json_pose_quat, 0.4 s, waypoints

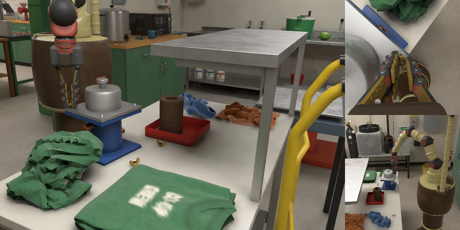R 494 -401 179, -1 0 -100, -71 -71 0, 13. Camera 1329 -1020 483, -54 78 -33, 82 57 3
{"arm": {"position": [0.494, -0.401, 0.179], "rotation": [0.000, -0.924, 0.383, 0.003], "gripper": 0.013}}

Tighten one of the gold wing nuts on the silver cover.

{"arm": {"position": [0.494, -0.400, 0.179], "rotation": [-0.002, -0.663, 0.749, 0.001], "gripper": 0.000}}
